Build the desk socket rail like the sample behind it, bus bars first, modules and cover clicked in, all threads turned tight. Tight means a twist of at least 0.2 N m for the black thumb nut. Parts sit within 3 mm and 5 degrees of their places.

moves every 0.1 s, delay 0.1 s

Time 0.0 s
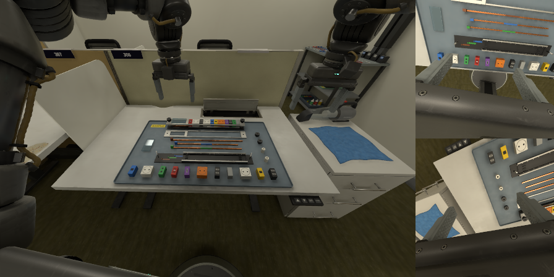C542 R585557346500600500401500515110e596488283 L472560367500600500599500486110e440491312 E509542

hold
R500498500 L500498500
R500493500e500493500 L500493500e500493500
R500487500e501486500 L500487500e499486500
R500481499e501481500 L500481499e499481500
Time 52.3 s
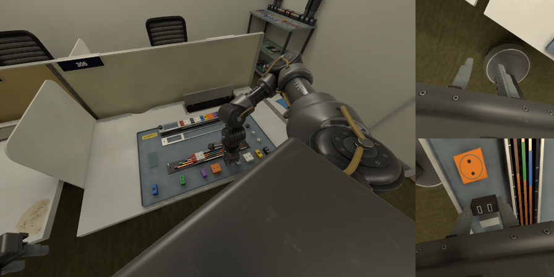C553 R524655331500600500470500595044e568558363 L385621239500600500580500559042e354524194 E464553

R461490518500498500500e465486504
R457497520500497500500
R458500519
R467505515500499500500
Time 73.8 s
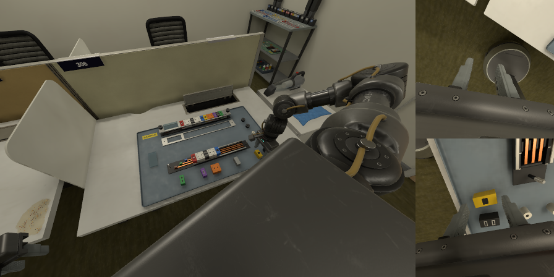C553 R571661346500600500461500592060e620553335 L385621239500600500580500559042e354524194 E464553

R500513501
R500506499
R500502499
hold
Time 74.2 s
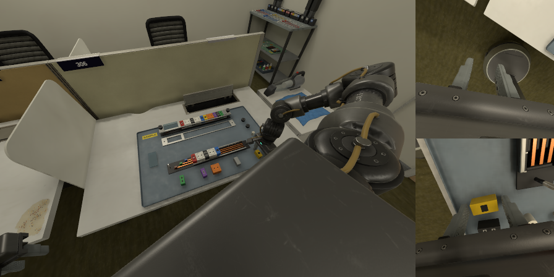C553 R572665346501600500461500592060e617555338 L385621239500600500580500559042e354524194 E464553

R500500500500500500460
R500500500500500500460
R500499500500500500460
R500499500500500500460
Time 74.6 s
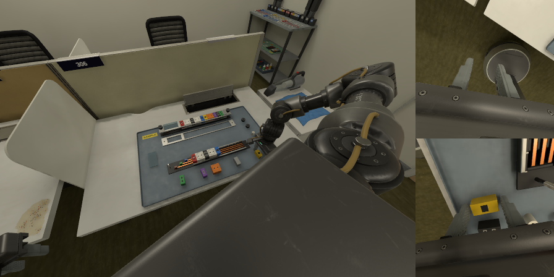C553 R572666346501600500461500592049e617555338 L385621239500600500580500559042e354524194 E464553

R500500500500500500460
R500500500500500500490
R500498500500500500490
R500488500500500500490
R498477499
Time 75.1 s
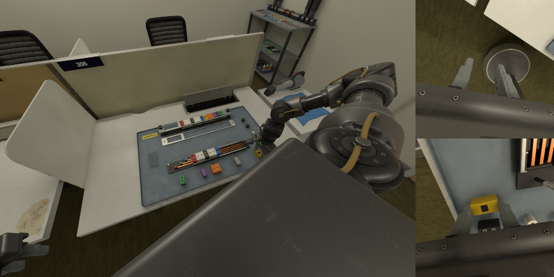C553 R572665346501600500461500592044e617555338 L385621239500600500580500559042e354524194 E464553

R489470500
R480470501500501500500
R467479504
R457490505500501500500
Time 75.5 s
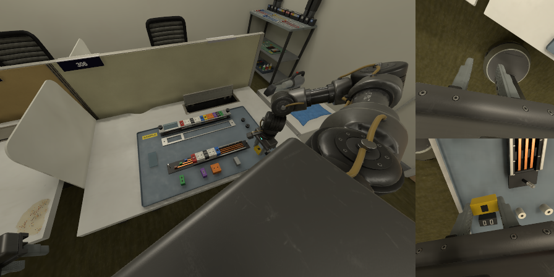C553 R567654346500600500461500592044e618553337 L385621239500600500580500559042e354524194 E464553

R452497505500501500500
R453499504500501500500
R453500504500501500500
R453500504500502501500
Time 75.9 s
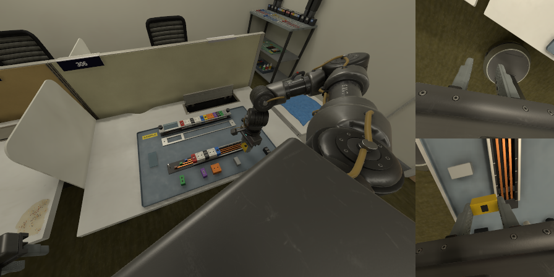C553 R550651348500600500463500593044e601553350 L385621238500600500580500559042e354524194 E464553

R453500504
R454500504500501500500
R462505503500501500500
R474508502
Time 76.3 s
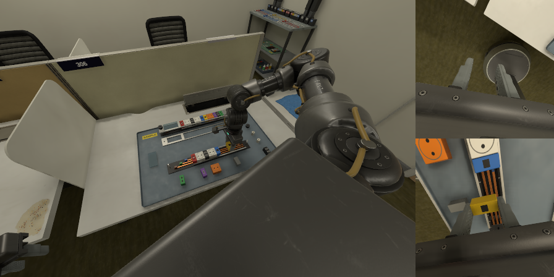C553 R527651350500600500465500594044e580554360 L385621239500600500580500559042e354524194 E464553

R487506501
R497502500
hold
hold
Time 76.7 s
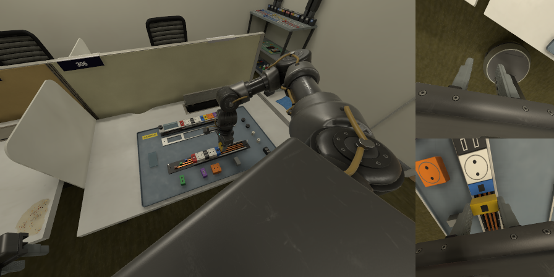C553 R520654350500600500466500594044e573556362 L385621239500600500580500559042e354524194 E464553

R500508500
R500516500
R499517500
R499513500
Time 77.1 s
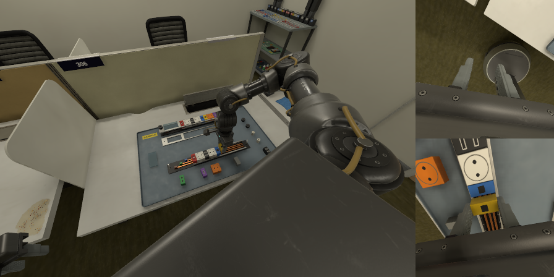C553 R520657350500600500465500594044e572558362 L385621239500600500580500559042e354524194 E464553

R499509499
R500506499
R500507500
R500509500
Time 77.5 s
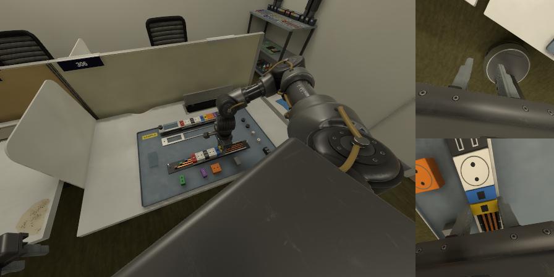C553 R520662350500600500465500594044e571561362 L385621239500600500580500559042e354524194 E464553

R500512500
R501515500
R501515500
R501514500
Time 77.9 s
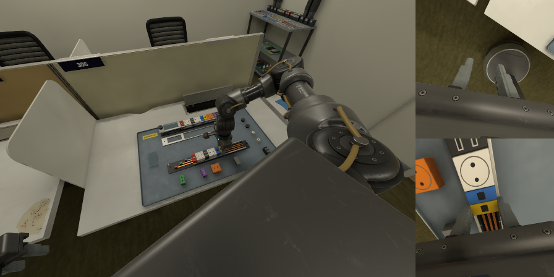C553 R519662351500600500465500594044e570562363 L385621239500600500580500559042e354525195 E464553

R501509500
R501503500
R501500500
R500498500500500500500
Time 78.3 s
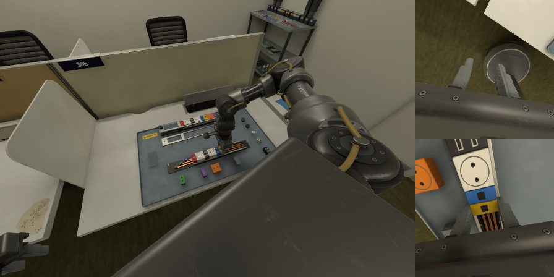C553 R520662350500600500466500594044e571561362 L385621239500600500580500559042e354524194 E464553

hold
hold
hold
R500498500500500500512
hold
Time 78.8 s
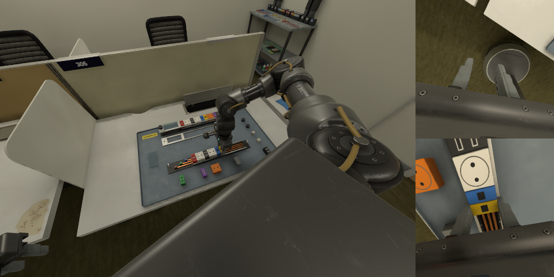C553 R520662350500600500466500594044e571561362 L385621239500600500580500559042e354524194 E464553

hold
hold
R501498499
R501488500
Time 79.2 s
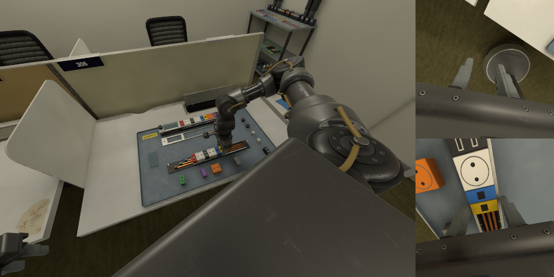C553 R520661350500600500466500594056e571561362 L385621239500600500580500559042e354524194 E464553

R500479499500500500504
R497480492e497487502
R494488482e489492503
R491494472500501500500
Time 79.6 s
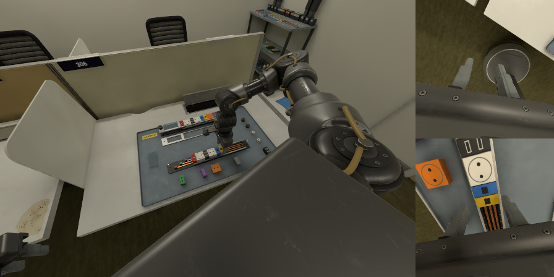C553 R519655349500600500466500594060e571557363 L385621239500600500580500559042e354524194 E464553

R489499464
R487501460
R487502460
R490508468
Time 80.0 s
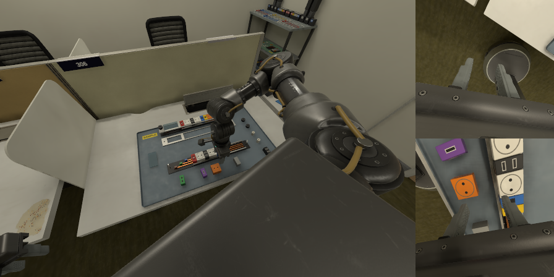C553 R514653332500600500466500594060e561559364 L385621239500600500580500559042e354524194 E464553

R493514478
R497511488
hold
hold
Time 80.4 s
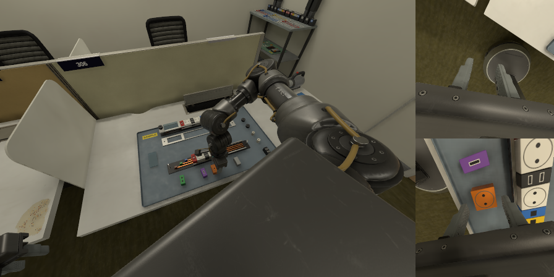C553 R511658324500600500466500594060e550564364 L385621239500600500580500559042e354524194 E464553

hold
R500510500500501500500
R500520500
R500520500
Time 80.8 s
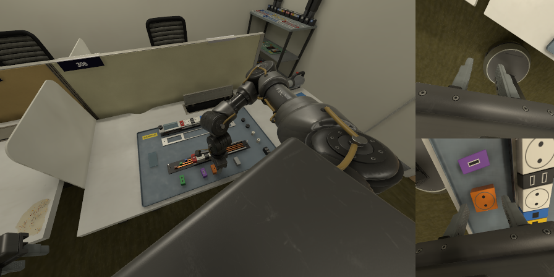C553 R512660324500600500467500594060e551566364 L385621239500600500580500559042e354524194 E464553

R500514500
R500507500
hold
hold
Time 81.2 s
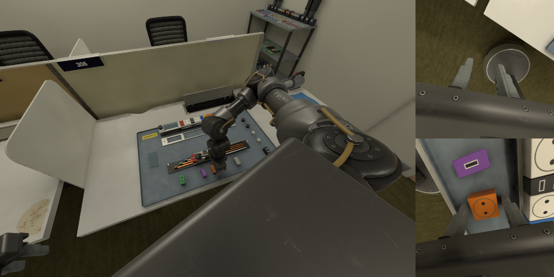C553 R511666324500600500467500594060e551571363 L385621239500600500580500559042e354524194 E464553

R500500500500500500460
R500500500500500500460
R501500500500500500460
R501500500500500500460
R500500500500500500490
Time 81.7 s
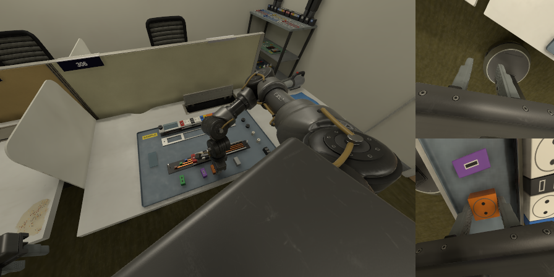C553 R511666324500600500467500594044e551571363 L385621239500600500580500559042e354524194 E464553

R500500500500500500490
R500498500500500500490
R500488500e496489502
R500477501e497481504
R505470509e510474505
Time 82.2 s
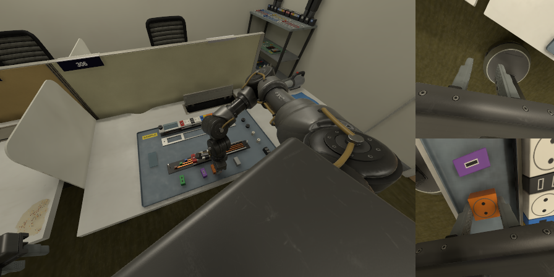C553 R511663324500600500467500595044e551569363 L385621239500600500580500559042e354524194 E464553

R511469520e525470504
R519478532
R524490540
R526497544500499500500
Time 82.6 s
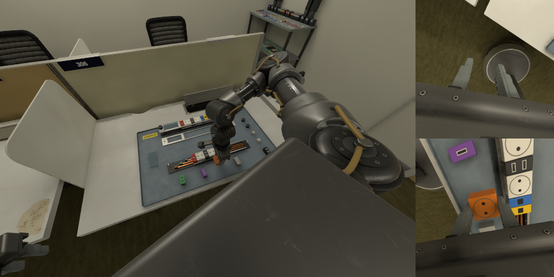C553 R516652332500600500467500594044e561558365 L385621239500600500580500559042e354524194 E464553

R524500543
R520505535
R514508525
R507506514
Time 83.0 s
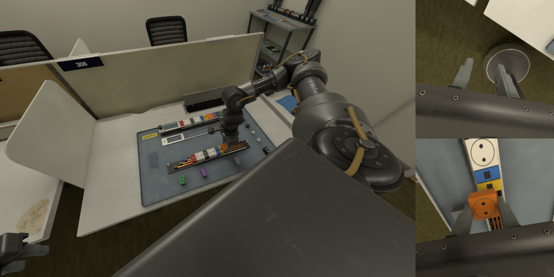C553 R526652350500600500466500594044e579555361 L385621239500600500580500559042e354524194 E464553

R503502505500499500500
hold
hold
R499500499
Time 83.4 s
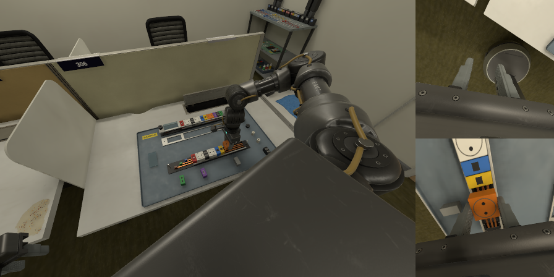C553 R528654353500600500465500594044e582556360 L385621239500600500580500559042e354524194 E464553

hold
R499505499
R499512499
R499516499501501500500
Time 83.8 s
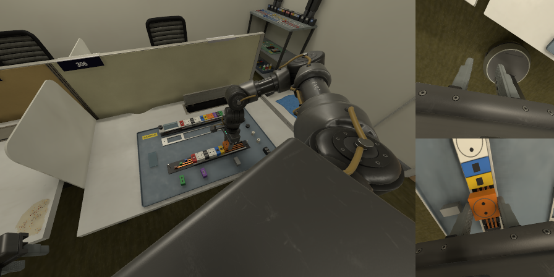C553 R528654353500600500465500594044e581556360 L385621239500600500580500559042e354524194 E464553

R499515500
R499511499500500500500e494504501
R499507500
R500506500
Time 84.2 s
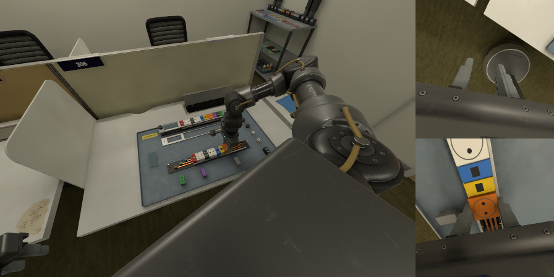C553 R527660353500600500466500594044e579560360 L385621239500600500580500559042e354524194 E464553

R500508500
R500511500
R500514500
R500515500
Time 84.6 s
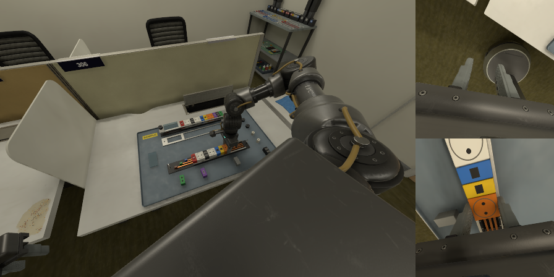C553 R527662354500600500466500594044e578560361 L385621239500600500580500559042e354525195 E464553

R500516500
R500512500
R500506500
R500502500
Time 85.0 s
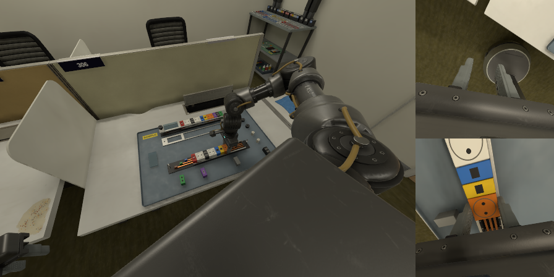C553 R527662354500600500466500594044e578561361 L385621239500600500580500559042e354525195 E464553

R500499500
R500498500
hold
hold
R500498500500500500512
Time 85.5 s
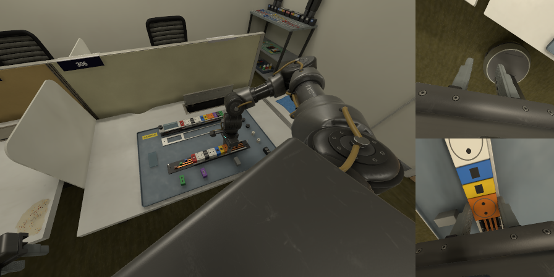C553 R527662353500600500466500594044e579560360 L385621239500600500580500559042e354524194 E464553

hold
hold
hold
R500498499
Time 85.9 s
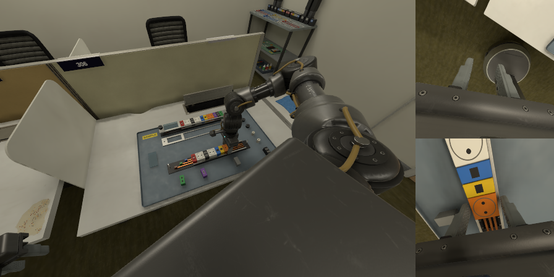C553 R527661353500600500466500594056e579560360 L385621239500600500580500559042e354524194 E464553

R500489500
R499480499500500500504
R493480491
R484487482500499500500
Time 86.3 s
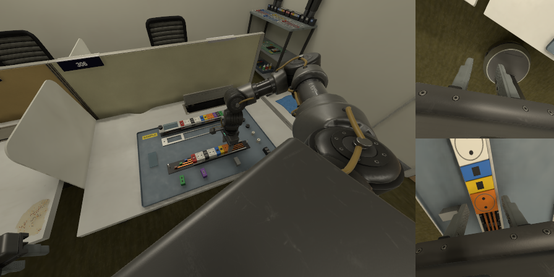C553 R527656352500600500466500594060e580558360 L385621239500600500580500559042e354524194 E464553

R474494472500498500500e465498509
R467499464500498499500e452503511
R464500461500497499500e445507509
R462500459500497500500e441507506
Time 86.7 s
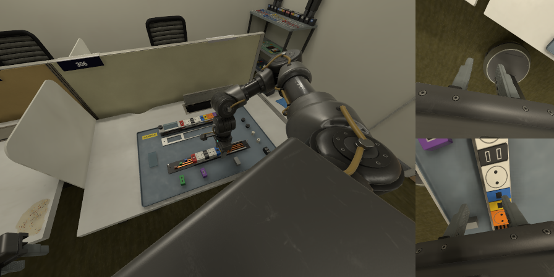C553 R515653339500600500464500593060e566557364 L385621239500600500580500559042e354524194 E464553

R464501459500498500500
R465503461499498500500e437505496
R472509469499498500500e445501493
R480513479
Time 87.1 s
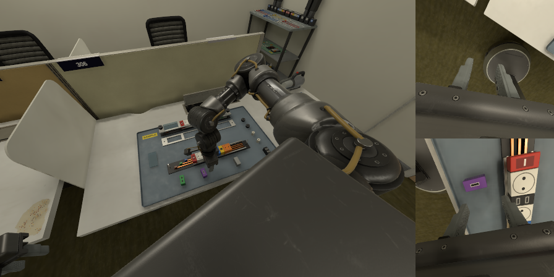C553 R499654322500600500460500592060e539560364 L385621239500600500580500559042e354524194 E464553

R490510489500499501500
R498504496
hold
hold
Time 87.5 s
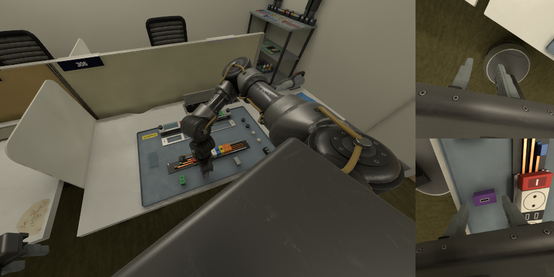C553 R496658318500600500459500591060e529562362 L385621239500600500580500559042e354524194 E464553

R500510500
R500520500500500499500
R501520500
R500514500
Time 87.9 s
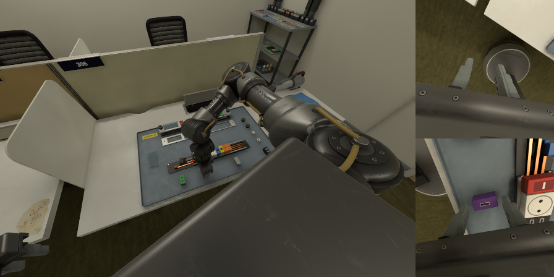C553 R496663318501600500459500591060e529566361 L385621239500600500580500559042e354524194 E464553

R500507500
hold
hold
R500500500500500500460
R500500500500500500460
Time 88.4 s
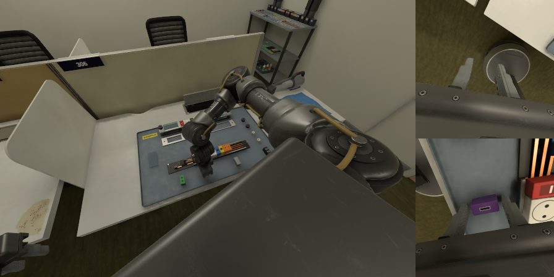C553 R496666318501600500459500591060e529569361 L385621239500600500580500559042e354524194 E464553

R500500500500500500460
R500499500500500500460
R500499500500500500460
R500500500500500500490
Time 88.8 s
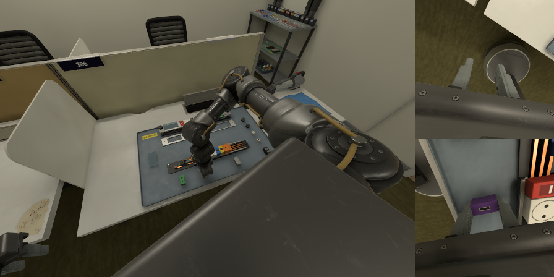C553 R496666318501600500459500591044e529569361 L385621239500600500580500559042e354524194 E464553

R500498500500500500490
R500488500500500500490
R501477501
R508470507
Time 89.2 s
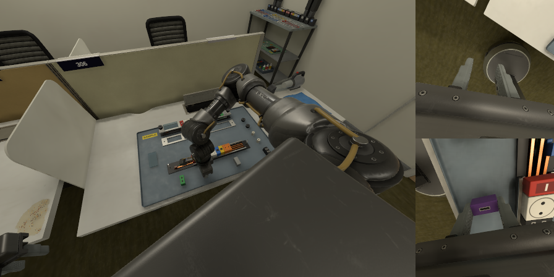C553 R496662318500600500459500591044e529567361 L385621239500600500580500559042e354524194 E464553

R517470515500501500500
R526478525
R534490531499502500500e557485507
R537497534e562490503
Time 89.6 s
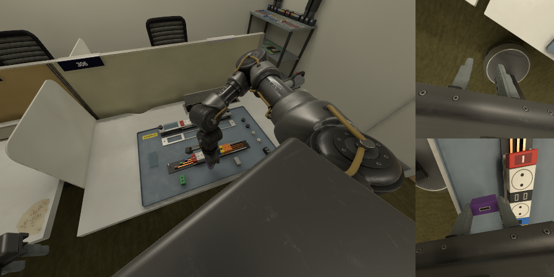C553 R504651326500600500460500592044e540557365 L385621239500600500580500559042e354524194 E464553

R537500535500502500500e559492498
R536500535501502500500
R536500534501502500500
R537500534500502500500
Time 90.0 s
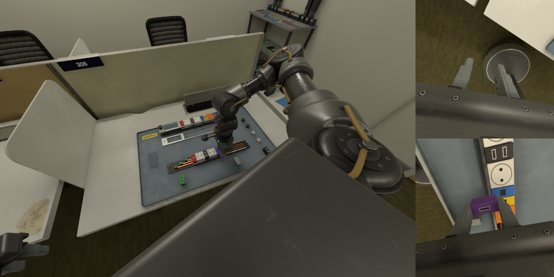C553 R518651340500600500463500593044e566553364 L385621239500600500580500559042e354524194 E464553

R536501534500502500500
R530505528
R521508520501501500500
R510506510
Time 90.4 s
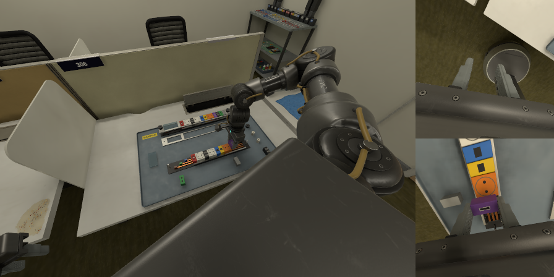C553 R534653354500600500465500594044e585552358 L385621239500600500580500559042e353525194 E464553

R502502503
hold
hold
R500508499499501499500
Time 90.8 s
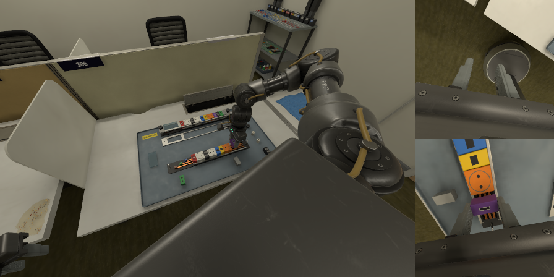C553 R536654356500600500465499594044e588553357 L385621239500600500580500559042e354524194 E464553

R499516499
R498517499
R498513500
R500509500e497503501
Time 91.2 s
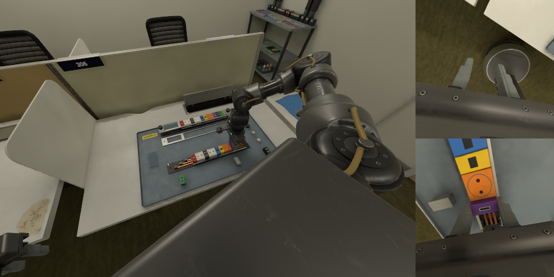C553 R535660356501600499466501594044e586556358 L385621239500600500580500559042e354524194 E464553

R500506499e498501501
R500507500e498502501
R500509500
R500513500
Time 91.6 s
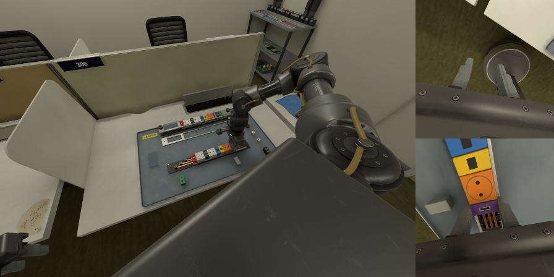C553 R535661356501600500466500594044e585557359 L385621239500600500580500559042e354524194 E464553

R500515500
R500516500
R500514500
R500509500
R500503500
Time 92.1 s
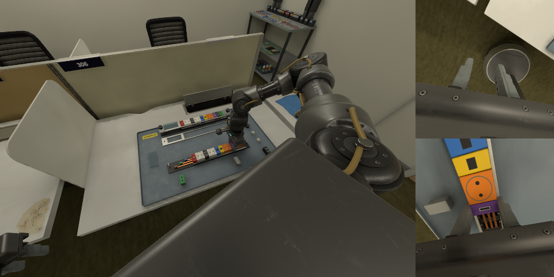C553 R535662357501600500466500594044e584557360 L385621239500600500580500559042e354525195 E464553

R500500500
R500498500
hold
hold
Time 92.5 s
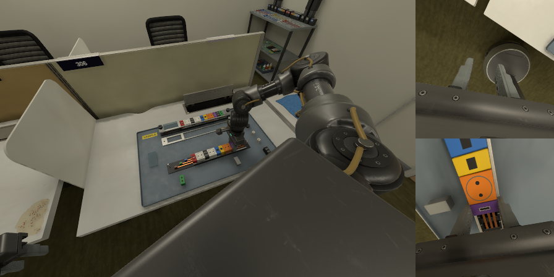C553 R535661356501600500466500594044e585557358 L385620239500600500580500559042e354524194 E464553

R500498500500500500512
hold
hold
hold
R500498499
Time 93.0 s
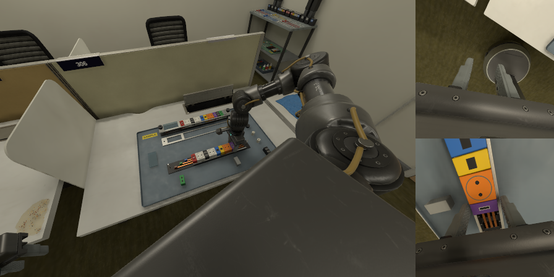C553 R535661356501600500466500594056e585556358 L385620239500600500580500559042e354524194 E464553

R500488500
R501479500500500500504
R509481498
R520488497
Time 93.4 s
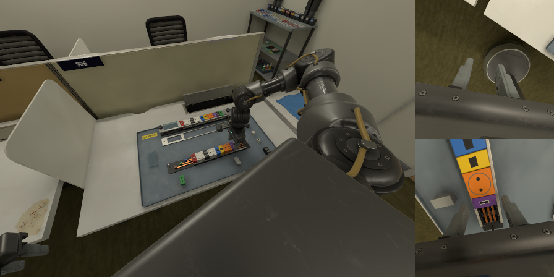C553 R536655356500600500466500594060e587554358 L385620239500600500580500559042e354524194 E464553

R533494496
R542499496
R545501495
R545500494
